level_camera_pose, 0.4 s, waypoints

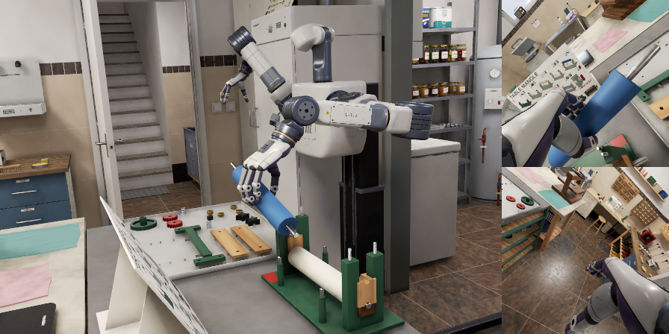R -82 121 2203, 0 100 0, -93 0 -36, 96, tips 15 -12 123, 21 106 124, 4 106 125, -13 107 122, -28 104 102. L 7 284 1016, -1 100 0, 92 0 39, 40, tips 16 -20 124, 21 -75 125, 5 -75 125, -13 -75 122, -27 -70 109. Base. Camera 501, -1 20 98, 100 6 0
R479530801500600500407500464096t500500500i500500500m500500500r500500500l500500500 L502571504499600500592500539040t500500500i500500500m500500500r500500500l500500500 B500500500

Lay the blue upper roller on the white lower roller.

R480530801 L532569480500600500591500541026t501459484i498524493m500513496r500506499
